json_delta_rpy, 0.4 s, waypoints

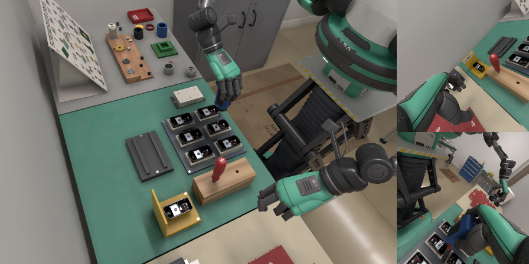R 368 -126 1002, -6 10 -99, -24 96 11, 36, tips 12 21 124, 22 71 125, 4 73 125, -14 66 122, -27 67 109. L 444 238 1011, -1 -3 -100, -97 26 0, 54, tips 15 -12 124, 23 -81 125, 6 -81 126, -10 -40 66, -21 -40 59. Base. Camera 775 337 1584, -35 -49 -80, -89 45 11

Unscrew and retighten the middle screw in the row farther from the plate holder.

{"right": {"position": {"x": 2.4, "y": 0.6, "z": -2.4}, "rotation": {"roll": 0.0, "pitch": 0.0, "yaw": 0.1}, "grip": 0.21, "thumb": {"thumb_x": 4.7, "thumb_y": 42.0, "thumb_z": -16.9}, "index": {"index_x": -1.9, "index_y": -23.5, "index_z": -7.6}, "middle": {"middle_x": 0.3, "middle_y": -14.3, "middle_z": -4.4}, "ring": {"ring_x": 1.0, "ring_y": -3.7, "ring_z": -1.0}, "little": {"little_x": 0.1, "little_y": -0.1, "little_z": 0.0}}, "left": {"position": {"x": -0.5, "y": 0.6, "z": -0.7}, "thumb": {"thumb_x": 0.1, "thumb_y": 0.6, "thumb_z": 0.0}, "index": {"index_x": 0.0, "index_y": -0.2, "index_z": 0.0}, "little": {"little_x": 0.2, "little_y": 0.0, "little_z": 0.1}}, "base": {"forward": 0.1, "left": 0.0, "turn_left": 0.0}}
